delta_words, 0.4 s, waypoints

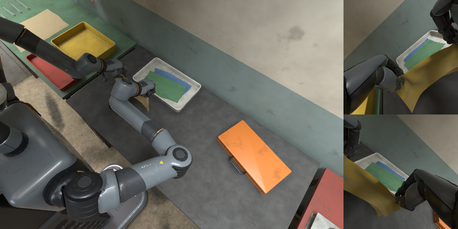R -121 813 565, 7 99 7, 66 -10 75, 0, tips 17 33 123, 23 46 123, 6 42 122, -14 43 57. L -266 813 673, 6 100 7, -66 10 -74, 0, tips 19 -47 119, 25 -60 125, 6 -54 123, -14 -43 56. Base. Camera 977, 0 88 48, 100 0 0

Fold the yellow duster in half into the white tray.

R right 29 down 1 near 5t504530487i499485493m500491494r500499501 L right 29 down 1 near 5 tipaway 1 tipright 1t502481490i499518493m500511494r500500500 B500500500
